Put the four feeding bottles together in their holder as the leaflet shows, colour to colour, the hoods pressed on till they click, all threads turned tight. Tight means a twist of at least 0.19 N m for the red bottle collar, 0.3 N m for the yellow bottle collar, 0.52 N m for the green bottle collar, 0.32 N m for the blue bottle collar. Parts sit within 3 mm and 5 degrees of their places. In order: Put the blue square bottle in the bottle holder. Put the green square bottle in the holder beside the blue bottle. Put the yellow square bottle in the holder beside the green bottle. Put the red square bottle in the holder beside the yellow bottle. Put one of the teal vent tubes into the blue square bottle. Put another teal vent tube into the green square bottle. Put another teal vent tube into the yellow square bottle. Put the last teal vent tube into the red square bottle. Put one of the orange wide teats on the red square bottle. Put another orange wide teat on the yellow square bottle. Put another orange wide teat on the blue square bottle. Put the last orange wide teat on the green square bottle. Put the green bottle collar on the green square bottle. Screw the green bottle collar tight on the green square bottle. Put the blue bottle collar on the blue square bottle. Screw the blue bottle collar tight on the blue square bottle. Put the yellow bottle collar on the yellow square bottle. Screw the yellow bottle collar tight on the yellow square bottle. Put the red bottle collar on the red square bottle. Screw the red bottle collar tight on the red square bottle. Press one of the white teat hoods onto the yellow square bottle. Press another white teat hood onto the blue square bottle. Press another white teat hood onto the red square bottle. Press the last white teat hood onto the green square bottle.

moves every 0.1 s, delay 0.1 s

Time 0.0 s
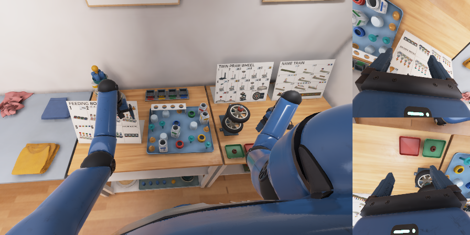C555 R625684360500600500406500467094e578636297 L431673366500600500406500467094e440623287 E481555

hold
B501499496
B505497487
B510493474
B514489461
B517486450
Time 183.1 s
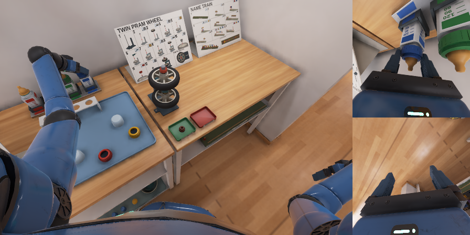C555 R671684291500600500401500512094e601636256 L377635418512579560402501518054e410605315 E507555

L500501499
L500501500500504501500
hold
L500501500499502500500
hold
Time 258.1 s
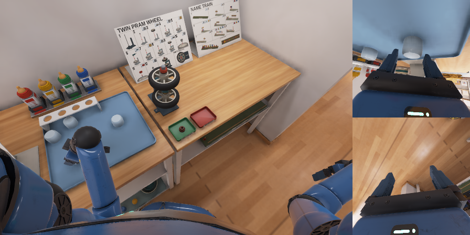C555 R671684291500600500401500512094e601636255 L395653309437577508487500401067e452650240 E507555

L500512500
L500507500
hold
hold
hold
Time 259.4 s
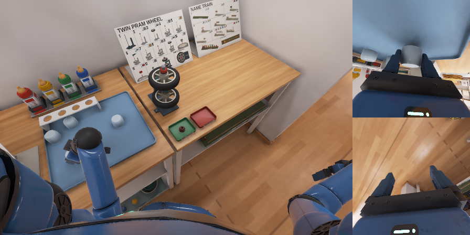C555 R671684291500600500401500512094e601636255 L395654310437577508487500401053e452650240 E507555

L486475520
L481473528
L478474533
L477476536
L476478537
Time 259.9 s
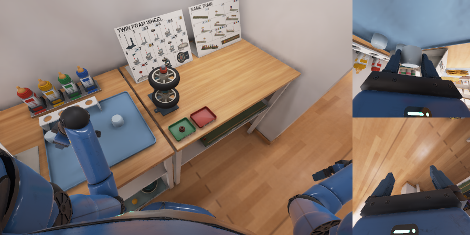C555 R671684291500600500401500512094e601636255 L386640322437577508487499401053e444649262 E507555

L475479537
L476481538
L476482538
L475483538
L474484539
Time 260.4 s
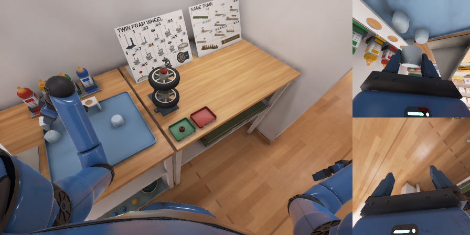C555 R671684291500600500401500512094e601636255 L373629343437577507488499401053e433640286 E507555

L474485539501500501500
L474486539501498501500
L474487539501496500500
L474488539501496500500
L474489539501497500500
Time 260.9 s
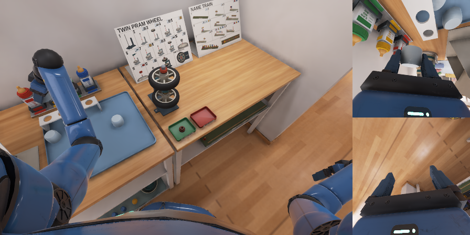C555 R671684291500600500401500512094e601636255 L358621365436577505491499400053e423625304 E507555

L473491539501498500500
L473493539501498500500
L475497535
L478500530
L484503520
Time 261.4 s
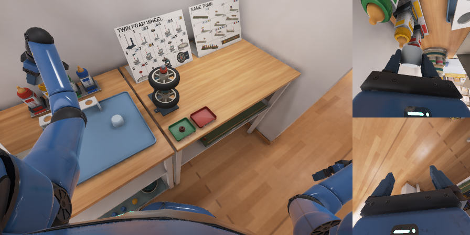C555 R671684291500600500401500512094e601636255 L344617385436577502497499400053e414603319 E507555

L490505512
L494506506
L496506503
hold
hold
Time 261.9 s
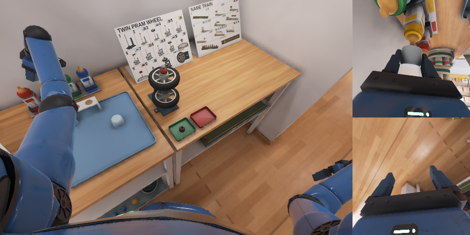C555 R671684291500600500401500512094e601636255 L338619392436577502496500400053e411594322 E507555

hold
hold
hold
L500510500
L501519501499500501500
L501520501
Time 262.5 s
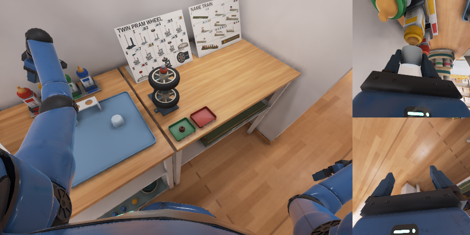C555 R671684291500600500401500512094e601636255 L338621392436577503496500400053e411595322 E507555

L501518500
L500513500
L500510500
L500509500
L500509499
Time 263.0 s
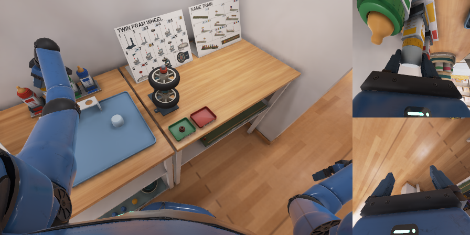C555 R671684291500600500401500512094e601636256 L338630393435576502496500400053e412597321 E507555

L500513499500500499500
L499516500
L499517500
L499515500
L499510500
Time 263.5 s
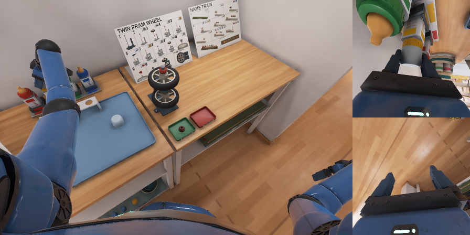C555 R671684291500600500401500512094e600636256 L337630393435576503496500400053e411598322 E507555

L500505500
L500501500
L500497500
L500496500
L500496500
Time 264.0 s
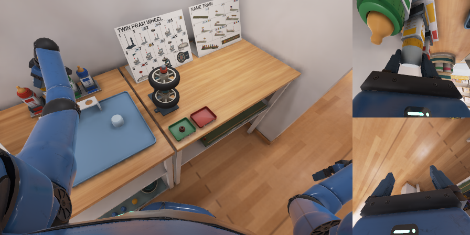C555 R671684291500600500401500512094e601636255 L338630392436577502496500400053e412597321 E507555

hold
hold
hold
L501501500
L501503499500500500514
L500503499
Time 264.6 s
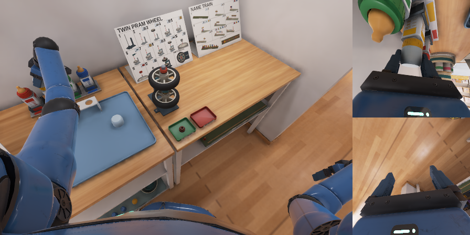C555 R671684291500600500401500512094e601636255 L338629392436577502496500400053e412597321 E507555

L500502500
hold
hold
hold
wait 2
L505494499500501500500
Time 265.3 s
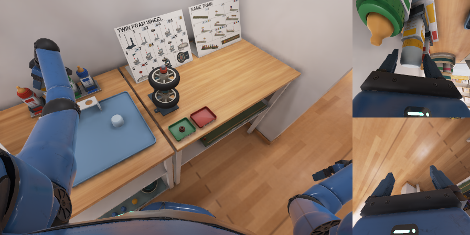C555 R671684291500600500401500512094e601636255 L338630392436577502496500400067e412597321 E507555

L511488498
L518487496500503500500
L525488493500506500500
L535493489500509499500
L544498485500511499500
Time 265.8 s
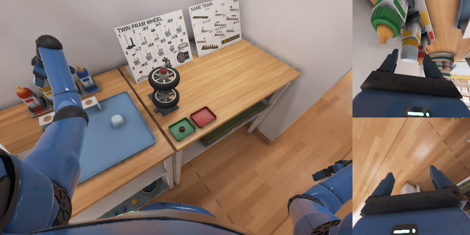C555 R671684291500600500401500512094e601636255 L346625391436577506491500400067e416605318 E507555

L547504483499513499500
L548508482499514499500
L547511481499514499500
L547513481499514498500
L547514482499515498500
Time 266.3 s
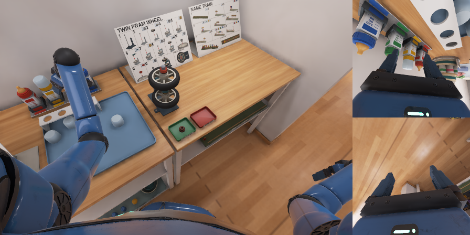C555 R671684291500600500401500512094e601636255 L371627381441578521466500406067e428626306 E507555

L546515481499515498500
L546516480499514498500
L546517480499514499500
L546517480499514499500
L546517480498513498500
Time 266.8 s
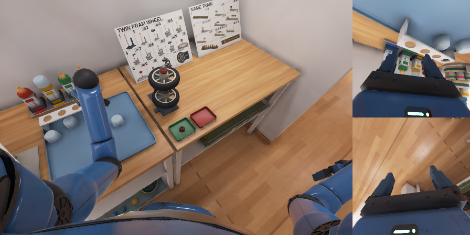C555 R671684291500600500401500512094e601636255 L397635371451579536441500419067e440640290 E507555

L545518479498512498500
L544518479499511499500
L541516480499510499500
L536514482499508499500
L527511487499506499500
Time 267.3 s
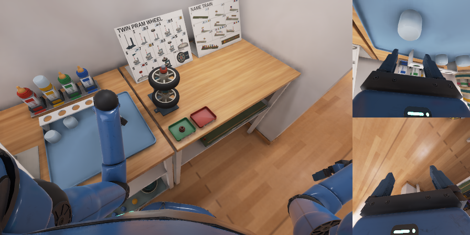C555 R671684291500600500401500512094e601636256 L423645358462581544424500435067e448647272 E507555

L518508492499504499500
L509504496
hold
hold
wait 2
L499512501
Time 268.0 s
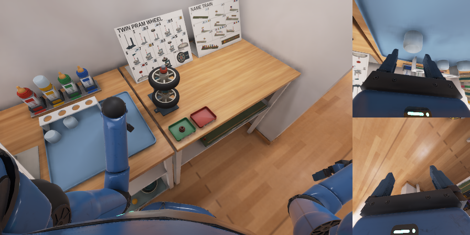C555 R671684291500600500401500512094e601636255 L430648355465582545421500439067e450649265 E507555

L499524501
L499524500
L499518500500500500477
L500512500
L500507500
